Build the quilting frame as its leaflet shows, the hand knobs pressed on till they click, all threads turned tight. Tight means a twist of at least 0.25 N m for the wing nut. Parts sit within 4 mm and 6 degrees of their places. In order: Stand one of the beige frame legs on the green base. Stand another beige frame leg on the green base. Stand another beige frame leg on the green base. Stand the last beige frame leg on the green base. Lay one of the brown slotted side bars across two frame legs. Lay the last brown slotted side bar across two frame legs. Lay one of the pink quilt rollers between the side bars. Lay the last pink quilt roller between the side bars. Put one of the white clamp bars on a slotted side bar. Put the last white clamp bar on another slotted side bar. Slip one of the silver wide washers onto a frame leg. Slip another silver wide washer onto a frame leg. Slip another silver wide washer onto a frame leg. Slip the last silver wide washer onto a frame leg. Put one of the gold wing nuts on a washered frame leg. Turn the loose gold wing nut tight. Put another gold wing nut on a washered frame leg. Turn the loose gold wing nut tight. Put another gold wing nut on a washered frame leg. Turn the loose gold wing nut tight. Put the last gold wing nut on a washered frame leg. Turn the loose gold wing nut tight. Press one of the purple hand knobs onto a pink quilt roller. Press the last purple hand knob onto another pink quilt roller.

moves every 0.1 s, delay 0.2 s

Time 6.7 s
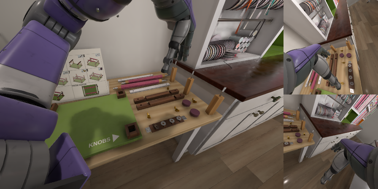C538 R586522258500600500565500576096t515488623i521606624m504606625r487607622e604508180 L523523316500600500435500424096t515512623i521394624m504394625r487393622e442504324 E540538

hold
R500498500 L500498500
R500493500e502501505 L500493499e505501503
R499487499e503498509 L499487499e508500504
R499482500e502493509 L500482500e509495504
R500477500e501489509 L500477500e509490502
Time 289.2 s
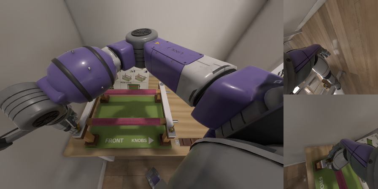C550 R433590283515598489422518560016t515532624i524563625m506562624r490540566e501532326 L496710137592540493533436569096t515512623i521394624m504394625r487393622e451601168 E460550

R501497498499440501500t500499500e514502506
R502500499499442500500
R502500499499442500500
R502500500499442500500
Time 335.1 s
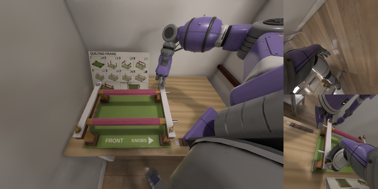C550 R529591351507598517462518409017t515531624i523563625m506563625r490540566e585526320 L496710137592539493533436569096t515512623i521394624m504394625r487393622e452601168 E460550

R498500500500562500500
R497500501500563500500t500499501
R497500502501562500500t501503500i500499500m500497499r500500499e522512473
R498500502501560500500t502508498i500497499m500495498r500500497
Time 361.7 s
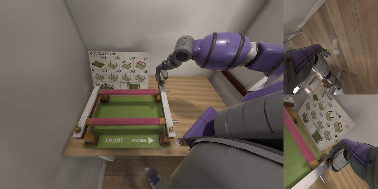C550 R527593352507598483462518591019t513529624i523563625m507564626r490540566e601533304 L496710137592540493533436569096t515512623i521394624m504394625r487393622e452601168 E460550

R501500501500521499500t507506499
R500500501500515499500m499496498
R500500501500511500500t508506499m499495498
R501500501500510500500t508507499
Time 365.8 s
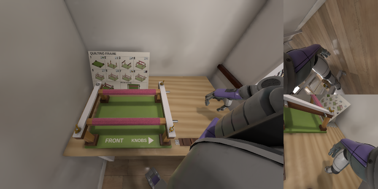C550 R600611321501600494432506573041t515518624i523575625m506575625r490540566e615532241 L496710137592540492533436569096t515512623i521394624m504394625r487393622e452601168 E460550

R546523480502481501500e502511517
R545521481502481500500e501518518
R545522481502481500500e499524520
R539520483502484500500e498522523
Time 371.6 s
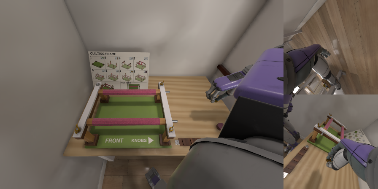C550 R577587317500600500400500506007t515534624i524554625m507557625r489543556e615512253 L496711138592540493533436569096t515512623i521394624m504394625r487393622e452601168 E460550

R446499514501493501500
R447500513500493501500
R445500514500492501500t501509497
R447500514500492501500t501510497
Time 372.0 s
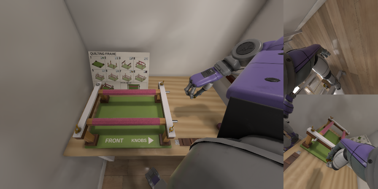C550 R554587323500600500400500495007t515534624i524554625m506557625r489543556e614512270 L496711138592540493533436569096t515512623i521394624m504394625r487393622e452601168 E460550

R445499514501492500500t501509497
R446500513501493500500t501508498i499496498m500496498
R445500514501493501500t501507498
R445500514500492501500
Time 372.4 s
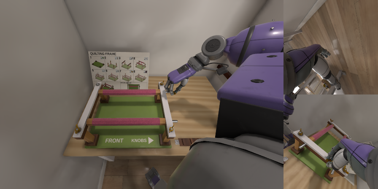C550 R532587328500600500401500483007t515534624i524554625m506557625r489543556e609517290 L496711138592540493533436569096t515512623i521394624m504394625r487393622e452601168 E460550

R446499514500492500500t501509497
R445499514500492500500t501508498i499496499
R446499514501493500500t501509498
R447500513501493501500t501510497i498495498m500495498
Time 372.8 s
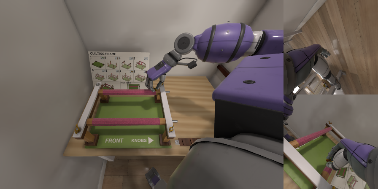C550 R509586334500600500404500472007t515534624i524554625m506557625r489543556e596528311 L496711137592540493533436569096t515512623i521394624m504394625r487393622e452601168 E460550

R446500513501492501500t501511497i498494498
R446500513500492500500m500494498
R445499514500492500500
R446500514501493500500e445512522
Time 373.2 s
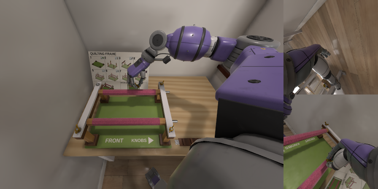C550 R490586339499600500407499463007t515534624i523554625m506557625r489543556e582536322 L496711138592540493533436569096t515512623i521394624m504394625r487393622e452601168 E460550

R446500513501493501500e443508518
R447499513501492501500e442505513
R447499513501492500500
R446500514501492500500
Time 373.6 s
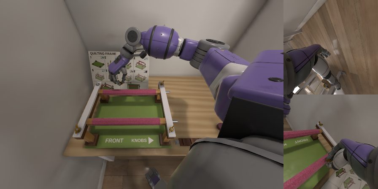C550 R464586346499600499412499452007t515534624i523554625m506557625r489543556e552543333 L496711138592540492533436569096t515512623i521394624m504394625r487393622e452601168 E460550

R447501514501493500500
R448500514501493501500
R451500513501493501500
R461503509501495500500
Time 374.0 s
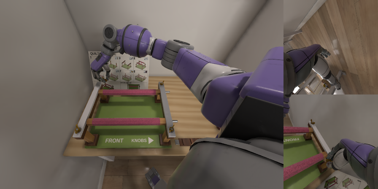C550 R445586351500600499417499444007t515534624i523554625m506557625r489543556e531544334 L496711137592540493533436569096t515512623i521394624m504394625r487393622e452601168 E460550

R474506506501497500500
R489505504
hold
Rt501507498i499496498m500496498
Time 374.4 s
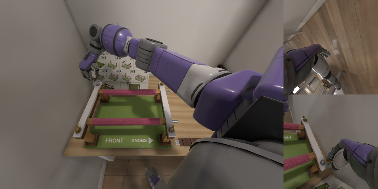C550 R431588354499600499422499438007t515534624i523554625m506557625r489543556e506540328 L496711138592539492533436569096t515512623i521394624m504394625r487393622e452601168 E460550

R500500501501500500500
hold
Rt501508498
hold
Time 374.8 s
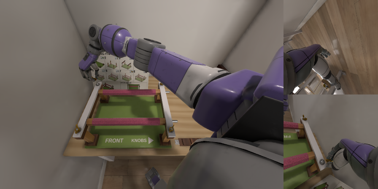C550 R431588354499600500422500438007t515533624i523554625m507557625r489543556e505540327 L496711138592540493533436569096t515512623i521394624m504394625r487393622e452601168 E460550

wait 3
R502501498
R503502497
R504502496
R504501495499500500500
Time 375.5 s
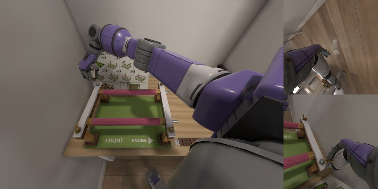C550 R431588354499600501421500438007t515533625i523554625m507557625r489543556e506541327 L496711138592540493533436569096t515512623i521394624m504394625r487393622e452601168 E460550

R505502496
R504502496
R504501496
R503501496i500497499
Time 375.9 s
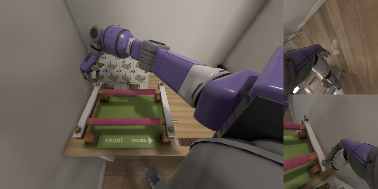C550 R432589352499600500421499438007t515533625i523554625m507557625r489543556e509542328 L496711138592540493533436569096t515512623i521394624m504394625r487393622e452601168 E460550

R502502497
R501503499
R500503500
R500503500
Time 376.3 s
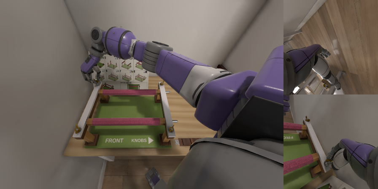C550 R434589351499600500421499438007t515533625i524554625m507557625r489543556e512543329 L496711137592540493533436569096t515512623i521394624m504394625r487393622e452601168 E460550

R500503500
R500503500
R500504500
R500505500
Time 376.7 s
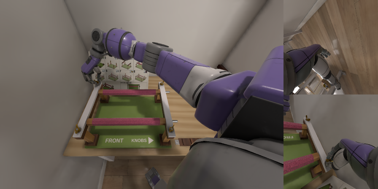C550 R434591351499600500421499438007t515533624i524554625m507557625r489543556e512544329 L496711138592540493533436569096t515512623i521394624m504394625r487393622e452601168 E460550

R500499500t501510497i499496499m499496498
hold
R500499501
Ri498495498m500495498
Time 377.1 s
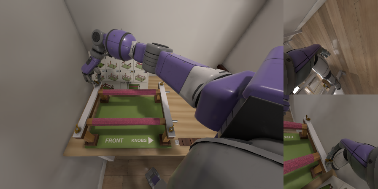C550 R434591351499600500421499438007t515534624i524554625m506557625r489543556e512544329 L496711137592540493533436569096t515512623i521394624m504394625r487393622e452601168 E460550

hold
hold
R501500499t500507498i499496498m500496498
R501501499
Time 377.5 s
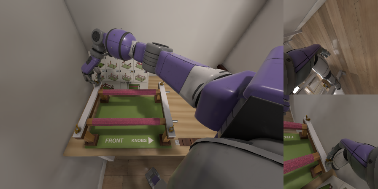C550 R434591351499600500421499438007t515534624i524555625m506557625r489543556e512544329 L496711138592540493533436569096t515512623i521394624m504394625r487393622e452601168 E460550

hold
R501501501i499496499
R500501502
hold
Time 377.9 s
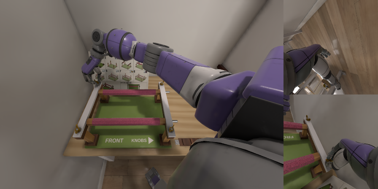C550 R434591351499600500421499438007t515533624i523554625m506557624r489543556e513544329 L496711138592540493533436569096t515512623i521394624m504394625r487393622e452601168 E460550

R498501502
R498500501
R498499499
R499499498
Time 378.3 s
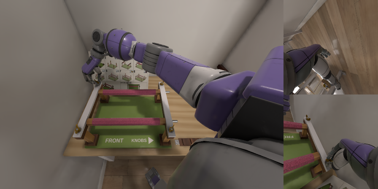C550 R434591351499600500421499438007t515533624i523555625m506557624r489543556e511544329 L496711137592540493533436569096t515512623i521394624m504394625r487393622e452601168 E460550

R500500498
R501500498
hold
R502500499
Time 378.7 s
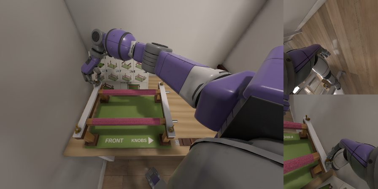C550 R433591351499600500421499438007t515533624i523554625m506557624r489543556e512544329 L496711137592540493533436569096t515512623i521394624m504394625r487393622e452601168 E460550

R501501500
R500501501
R499501501
hold
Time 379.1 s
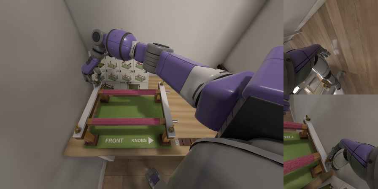C550 R434591351499600500421499438007t515533624i523554625m506557624r489543556e512544329 L496711137592540493533436569096t515512623i521394624m504394625r487393622e452601168 E460550

Rt500508498m500497499
hold
hold
R500502500500500499500
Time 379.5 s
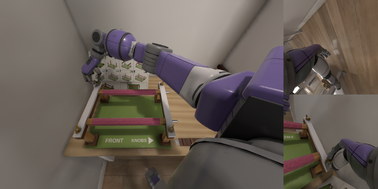C550 R434591351499600500421499438007t515533624i523554625m506557625r489543556e512544329 L496711137592540493533436569096t515512623i521394624m504394625r487393622e452601168 E460550

R500503500
R500504500
R500505500
hold
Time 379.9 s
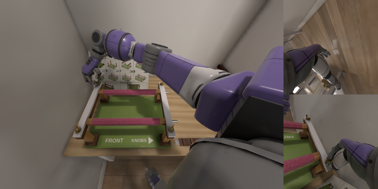C550 R434592351500600500421500438007t514533624i523554625m506558625r489543556e511545329 L496711137592540493533436569096t515512623i521394624m504394625r487393622e452601168 E460550

R500500500
Rt502509498m500496499
hold
hold
Ri499496498
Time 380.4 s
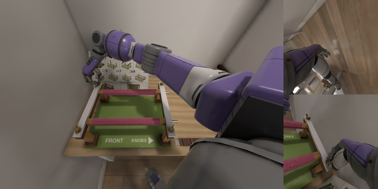C550 R434593351500600500421500438007t514533625i523554625m506557625r489543556e511545329 L496711138592540493533436569096t515512623i521394624m504394625r487393622e452601168 E460550

hold
R500500499500502500500t501507498i499497499m500497498
R500501499500512500500t500502499i500499500m500499499
R500502500500524500500t500499500i500501500m500501500
R500501500500537500500i500502500m500501500
R499501500500545500500t501499500i500503500m500502500
R499500500500548499500t501498500i500503500m500502500
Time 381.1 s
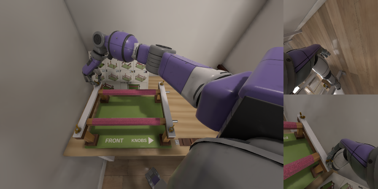C550 R434593351501600500410500457010t513532625i523554625m506559625r489543556e521547331 L496711138592540493533436569096t515512623i521394624m504394625r487393622e452601168 E460550

R498499501500547496500
R498498501499549494500
R497498502497552493500
R497497503496556494500m499498499
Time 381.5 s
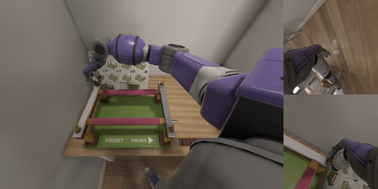C550 R433593351505600499403505522016t514529625i523558625m507563626r489543556e527545333 L496711138592540493533436569096t515512623i521394624m504394625r487393622e452601168 E460550

R498498503494556494500
R499497503494557495500m499497499
R500498503497556498500e467496490
R501499502499557499500t501501499
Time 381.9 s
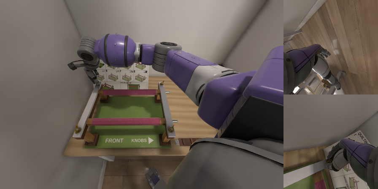C550 R433592351508599488439515578017t514529625i523558625m506563626r489543556e519544331 L496711137592540493533436569096t515512623i521394624m504394625r487393622e452601168 E460550

R502500502500556500500t501502499m500497499
R502500501500557500500t502502499
R503500500500556499500i501502501r500498505e463496480
R502500499500547499500t502506499i500499500m500497499r501497510
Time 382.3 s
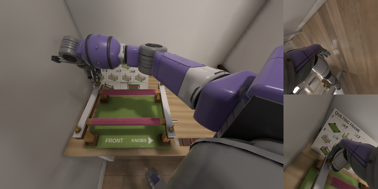C550 R433592352495598483524518595017t514528624i523558625m506562626r489543556e502544325 L496711138592540493533436569096t515512623i521394624m504394625r487393622e452601168 E460550

R501500499500527499500t501510498i500497499m500495498r501498506
Rt501510498r500501499e494496497
R501500500500501500500t500504499i500499499m500496498r500500497
Rt500501500m500497499r500500497
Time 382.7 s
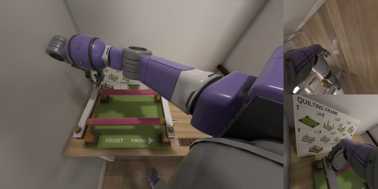C550 R433592353487598488568518571013t515532624i523557625m506562625r490540564e494543320 L496711138592540493533436569096t515512623i521394624m504394625r487393622e453601169 E460550

Rt500500501i500501501m500498500r500501498
Rr500501499
R500500500499499500500t500501500
R499496500499480500500i500499499m500499499
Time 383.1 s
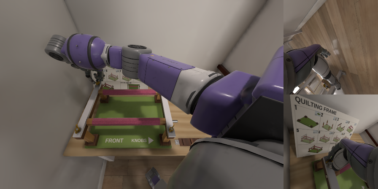C550 R433592352487598488569518570010t514533624i523556624m506560625r490541560e494542320 L496710137592540492533436569096t515512623i521394624m504394625r487393622e452601168 E460550

R497492499500457500500t500500499i500500499m500500499r500499500
R497489498500443500500t500498500i500501500m500502500e536495521
R498489498500439500500i500505500r500499502e538493520
R499491498500437500500i500505501m500502501r500499504e538495518
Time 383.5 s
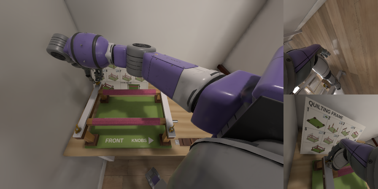C550 R433589352493598483537518591010t514533624i523556624m506560624r490541559e503541326 L496711137592540493533436569096t515512623i521394624m504394625r487393622e452601168 E460550

R499496497500437500500t501499500i500504501r500500505e535499514
R499500497499439500500t501499500i500503501m500501500r500500504e529501509
R499500497499438500500
R501500497499439501500
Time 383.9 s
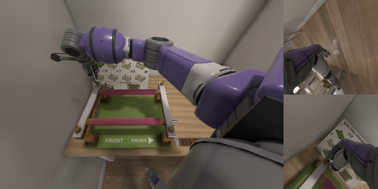C550 R433587351508598484463518591015t514532624i523561625m506562625r490540563e514540331 L496710137592539492533436569096t515512623i521394624m504394625r487393622e452601168 E460550

R501500498499440501500r500500501
R501500499499442501500
R501500498499442500500
R502500498500440500500
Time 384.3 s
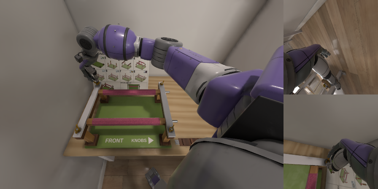C550 R433587350518598495406519529017t515531624i523563625m506563625r490540566e520541332 L496711138592540493533436569096t515512623i521394624m504394625r487393622e452601168 E460550

R503500499500439500500
R502500500500445500500
R502501500500455500500
R501502500500461500500
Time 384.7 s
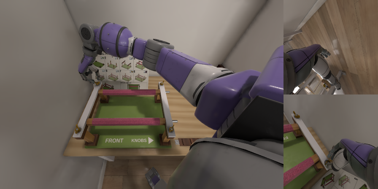C550 R434587350516598510416519449017t515531624i523563625m506563625r490540566e510541329 L496711137592540493533436569096t515512623i521394624m504394625r487393622e452601168 E460550

R502504501501468500500
R501510500501479499500
R501515500501495499500
R499511500501513499500
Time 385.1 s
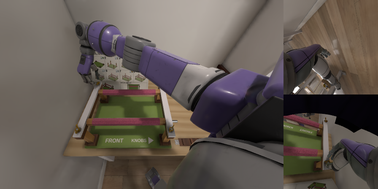C550 R434588351506598517461518410017t515531624i523563625m506563625r490540566e492536319 L496711138592540493533436569096t515512623i521394624m504394625r487393622e452601168 E460550

R499504501500526500500e535513522
R499500500500531500500
R499501499500535500500
R498501500500545501500
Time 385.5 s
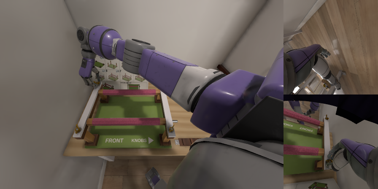C550 R434592351511598515443519420017t515531624i523563625m506563625r490540566e501540325 L496711137592540493533436569096t515512623i521394624m504394625r487393622e452601168 E460550

R498500501500554501500
R498499501500558501500e535503512
R498500501500557501500
R498500502500558501500e516505503
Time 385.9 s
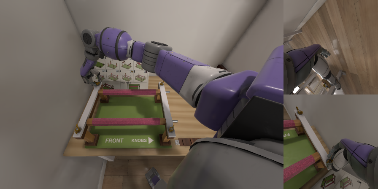C550 R434592350518598508409519463018t514530624i523563625m506564626r490540566e513543330 L496711137592540493533436569096t515512623i521394624m504394625r487393622e452601168 E460550

R498500502500559501500
R498500503500560501500m500498499
R499500503500562501500m500497499
R500500503500564501500
